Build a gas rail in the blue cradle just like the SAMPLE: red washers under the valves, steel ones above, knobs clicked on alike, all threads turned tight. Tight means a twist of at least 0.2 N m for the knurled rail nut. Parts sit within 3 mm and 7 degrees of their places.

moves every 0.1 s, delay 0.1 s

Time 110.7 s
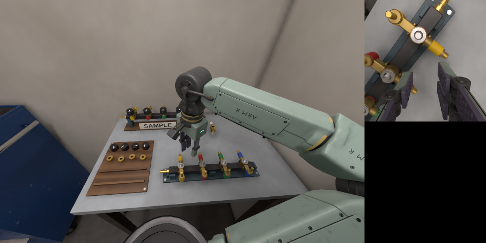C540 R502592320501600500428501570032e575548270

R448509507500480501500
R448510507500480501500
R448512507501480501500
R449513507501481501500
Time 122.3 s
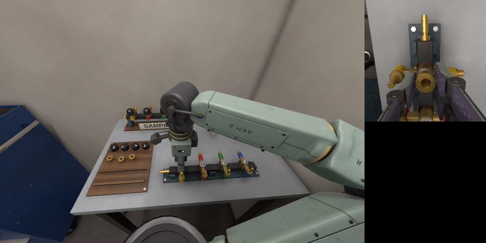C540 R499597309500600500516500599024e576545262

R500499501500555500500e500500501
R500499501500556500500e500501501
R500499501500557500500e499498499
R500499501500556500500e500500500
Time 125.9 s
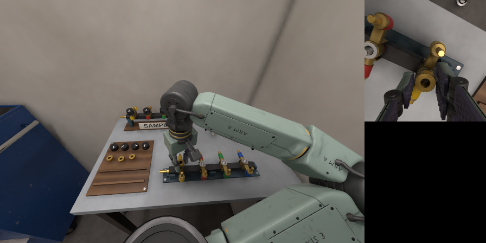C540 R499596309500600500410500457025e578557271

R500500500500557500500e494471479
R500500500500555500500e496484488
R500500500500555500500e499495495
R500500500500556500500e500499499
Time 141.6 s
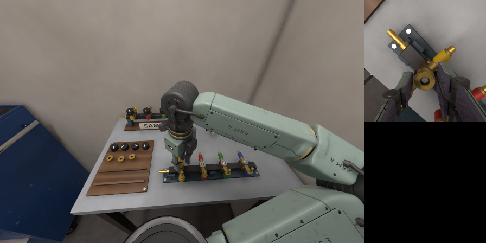C540 R499596309500600500548501587031e578555270

R500500500500449500500e500498499
R500500500500449500500e500497498
R500500500500449500500e500500500
R500500500500449501500e500502501
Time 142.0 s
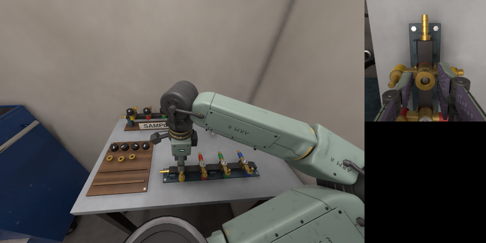C540 R499596309500600499475501597031e578555270

R500500500500450501500e500499499
R500500500500450500500e500497498
R500500500501450500500e499500500
R500500500500456500483e500498499
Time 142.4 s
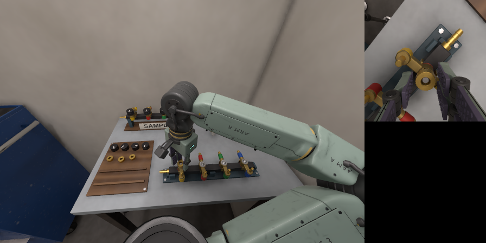C540 R499597309500600499422500562031e578555270

R500500500500491500500e498485490
R500500500500531500500
R500500500500549500500
R499499500500551500500e495482487
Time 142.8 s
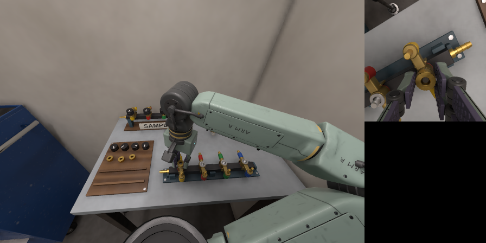C540 R499597309500600500419500558025e576546264

R499499500500552500500e499496497
R499499500500553500500e502505503
R499499500500553500500e502504503
R500499500500552500500e499499500
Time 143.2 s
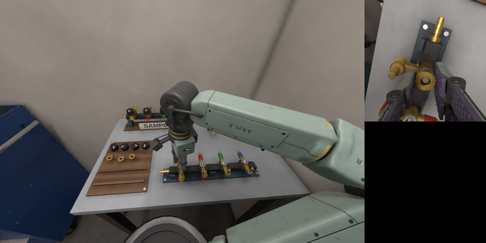C540 R499596309500600500482500598024e576546263

R500499500500553500500e499497498
R500499501500552500500e500499500
R500499501500553500500e500500500
R500499501500553500500e501503503
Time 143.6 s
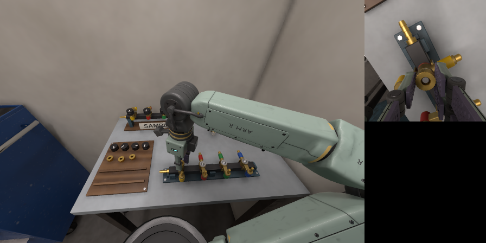C540 R499597309500600500556500583024e576545262

R500499501500553500500e500501501
R500499501500553500500e499498499
R500499501500552500500e500499499
R500499500500552500500e500499499
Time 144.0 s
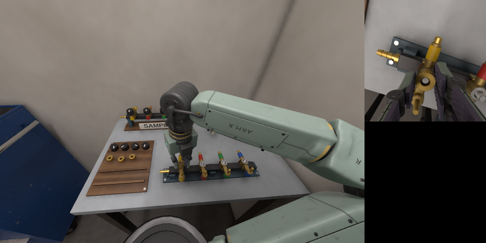C540 R499596309500600500598500521024e576545263

R501499499500542500500e500500500
R500499500500529500500
R500499500499519500500
R500499500500514500500e499500500
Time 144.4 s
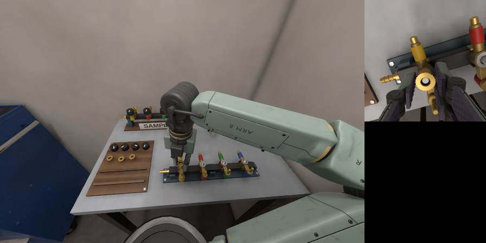C540 R499597309499600500595501469024e576544262

R500499499500510500500e502508505
R500500500500506500500e502508506
R500500500500503500500
hold
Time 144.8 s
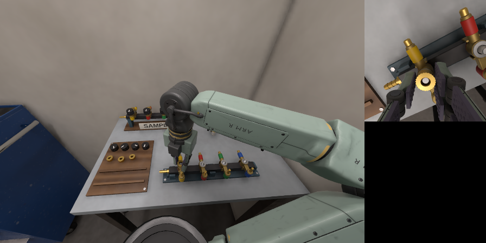C540 R499596309500600500591500458024e577546264

hold
R500499500500501500510
R500499500500501500508
hold
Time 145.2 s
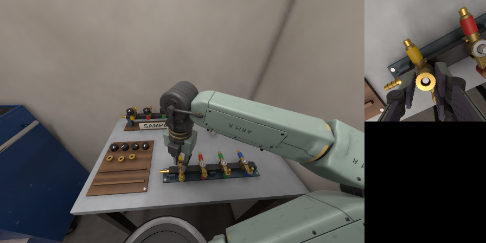C540 R499596309500600500590500457027e576546263

hold
hold
hold
R500490500
R499481500
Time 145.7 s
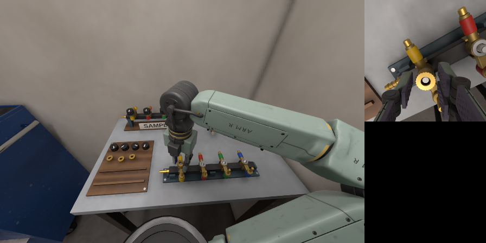C540 R499596309500600500590500457032e576546263

R495482501500498500500
R490489502500495500500
R483496503500491500500e493498523
R478502505500487500500e492507536
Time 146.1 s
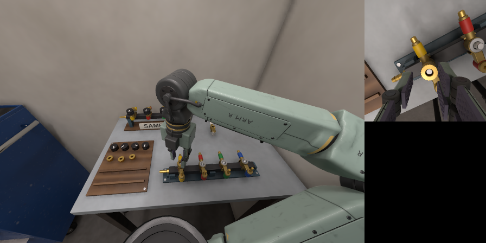C540 R496589310500600500592500461032e574543268

R476505506500483500500e491515543
R475505505500481500500e488513541
R476504504500481500500e487505533
R476504504500481500500
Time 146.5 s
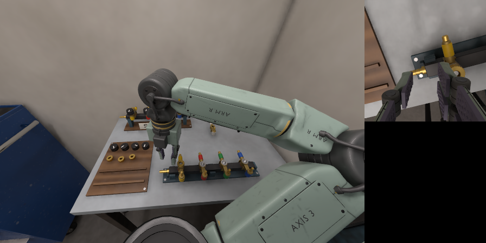C540 R486591312500600500599500486032e569547285

R477504505500481501500
R476505505500480501500
R476504505500480500500
R476504505500480500500
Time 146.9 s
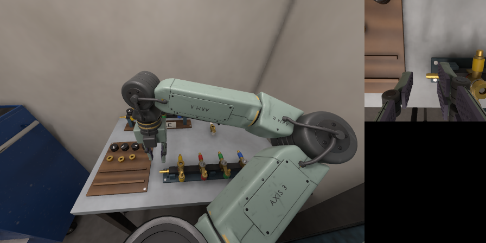C540 R475593314500600500599500515032e561548297

R476504505500480500500
R477504505501481501500
R477504505501481501500
R476505504500481500500
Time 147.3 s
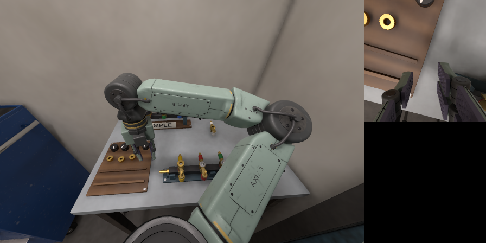C540 R465595316500600500590500543032e553550307

R475505505500480500500e478499518
R476504505500480501500e479500516
R477503505500481501500
R477504505500481500500
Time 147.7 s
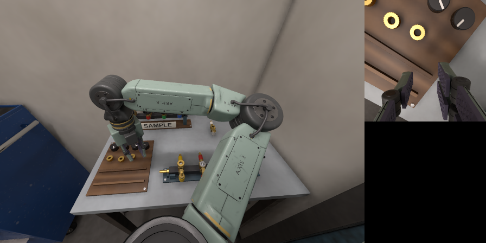C540 R455596318500600500574500568032e543550316

R477505505500481500500
R476505504501480501500
R477504504501481501500
R477504505500481500500
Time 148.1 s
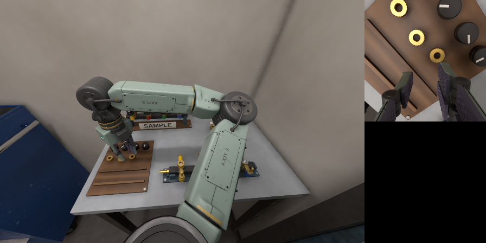C540 R445599320500600500551500586032e533553323

R476504505500481500500
R475504505500480500500
R476504505500480501500
R477504505501481501500
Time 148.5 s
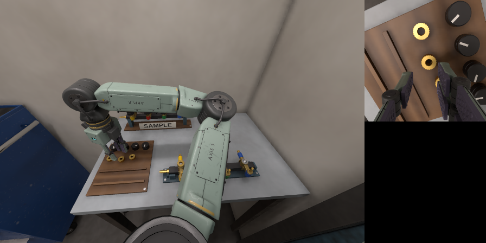C540 R434600322500600499524501597032e522556328

R477505505501481500500
R477507504500482500500
R483511503500487501500
R490513502500493501500
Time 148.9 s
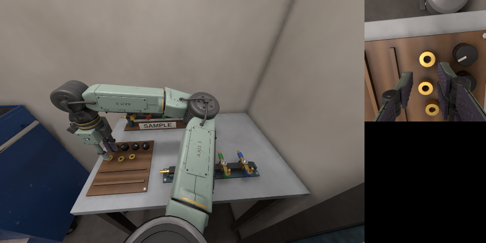C540 R425602324500600499500501600032e514558331

R495510501
hold
R500500500
hold
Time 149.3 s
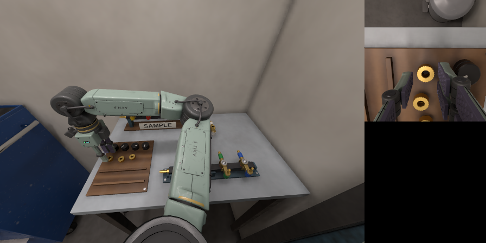C540 R423606325500600499493501600032e512560332

R500500500501499500500
R500503500501493500500
R500506500500487500500
R500508501500488500500
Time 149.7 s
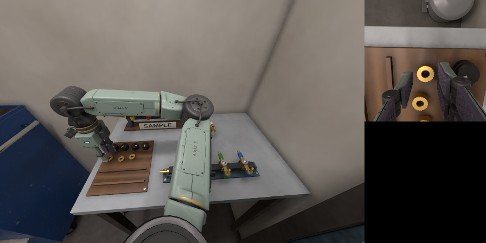C540 R423607325500600500486500599032e512561332

R500510500500491500500
R500511500
R501511500
R501507500
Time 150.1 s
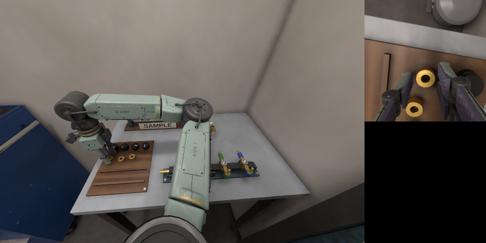C540 R423611325500600500476500597032e512564332

hold
hold
R500500500500500500486
hold
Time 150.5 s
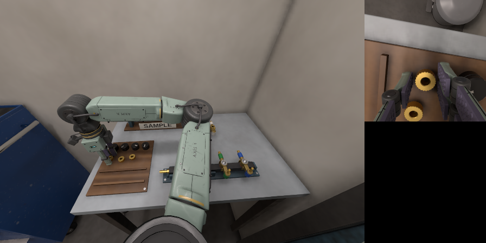C540 R423613325500600500476500597032e512565332

hold
hold
hold
hold
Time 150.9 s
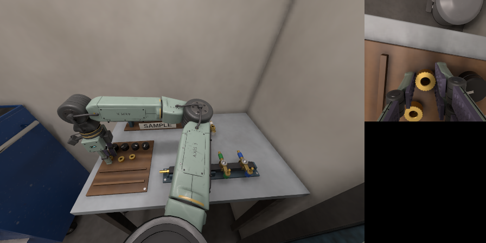C540 R423613325500600500476500597024e512565332

R500500500500500500493
R500500500500500500504
hold
hold
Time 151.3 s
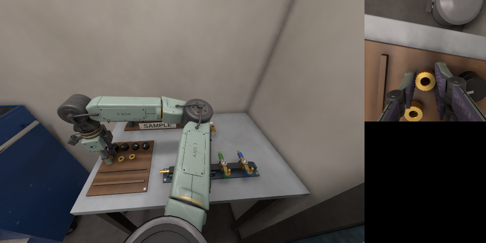C540 R423613325500600500476500597024e512565332

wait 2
R501490500
R503481500500499500500
R512478499501494500500e512480493
R522481498500488500500e522481490
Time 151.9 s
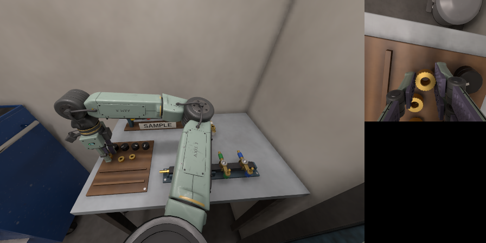C540 R425607325500600501472499596024e514560331

R529486496500484500500e529492490
R533491496500482500500e530500490
R533493496500481499500e532494487
R533493496499481499500e532493485
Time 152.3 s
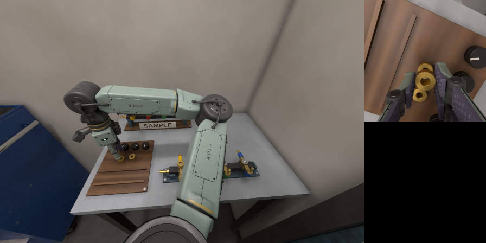C540 R438602323499600501448499586024e528557326

R533493496499482499500e531500486
R534493497500482500500e532500483
R533493497500481500500e532496480
R533493496500481499500e530498480
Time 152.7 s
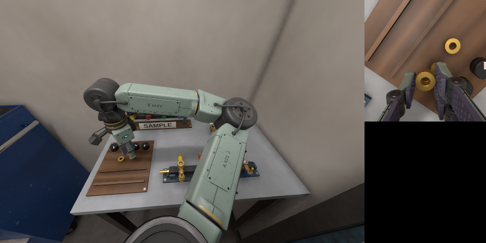C540 R453599321499600501427499568024e542556318

R533493496500482499500e529495477
R532493497500482499500e529496476
R533493496499481499500e529493472
R533494496499481500500e528498472
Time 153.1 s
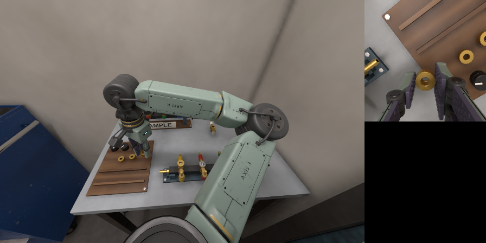C540 R467596320499600500411499545024e555555308

R533493496500481500500e527496469
R533493496500482500500e524499470
R533493496500481499500e524497467
R533494497500481499500e522494464
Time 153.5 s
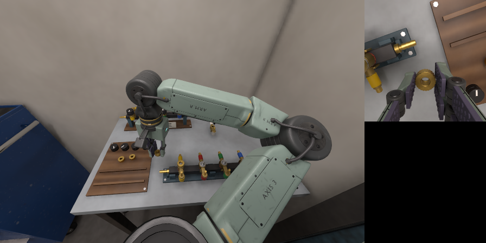C540 R482593318499600500402499519024e566554294

R533495497500482499500e520497465
R533496496500482500500e518502466
R534497496500481500500e516499463
R533497496500481499500e514495461
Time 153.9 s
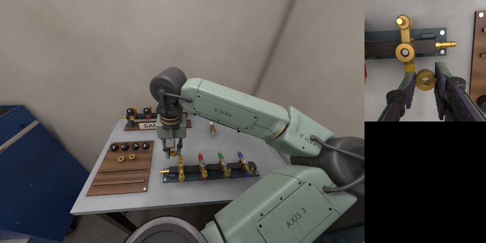C540 R494591317499600500400499495024e573554282

R533498496500481499500e511493460
R532499496500481500500e510501465
R533499497500481500500e509503466
R531500497500482499500e507506472
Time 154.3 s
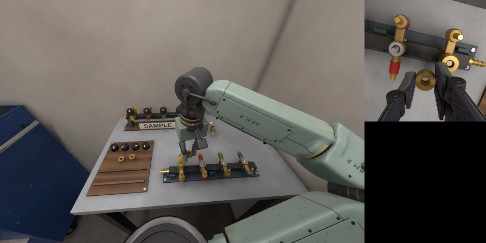C540 R510590315499600500407499464024e580554262

R523504497500487499500e506511483
R515508498500492499500
R507506500
hold
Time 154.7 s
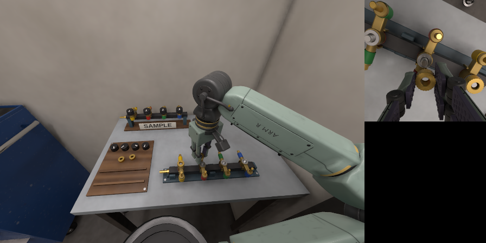C540 R517593314500600500412500452024e582559257

R500500500500500500500
hold
R500500499
R501501496
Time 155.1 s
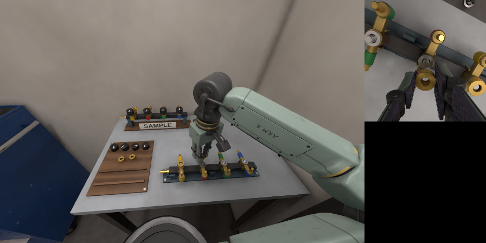C540 R517593314500600500412500452024e582559257

R503502493
R504504492
R503505493
R502506496
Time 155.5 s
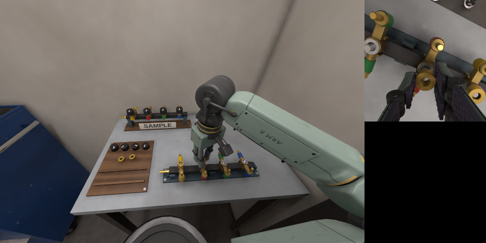C540 R519594311500600500412500452024e583561254

R501507499499504500500
R500505500499523500500e498487490
R500503500500543500500e494474482
R500503500500553500500
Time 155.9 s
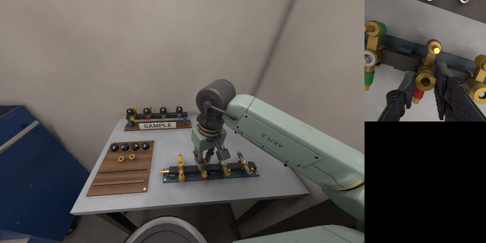C540 R519596311500600500402500481024e582556249

R500503500500556500500e488466479
R499502500500556500500e492478486
R499502500500557500500e497492495
R499502500500556500500e502504502
